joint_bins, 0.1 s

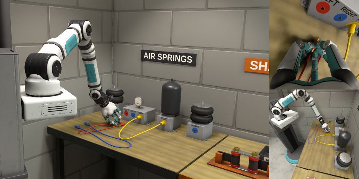R joints -45 58 98 75 -22 67, 572 387 22, 58 6 -81, -15 -97 -19, 11, tips 0 -13 144, 14 -4 146, 7 10 144, -7 14 146, -14 -7 146. Torso joints 823. Base. Camera -171 -1192 591, 47 86 -20, 88 -47 3

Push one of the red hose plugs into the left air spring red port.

128 123 131 133 128 122 0 128 129 127 127 129 127 128 128 128 128 128 128 128 128 128 128 128 128 128
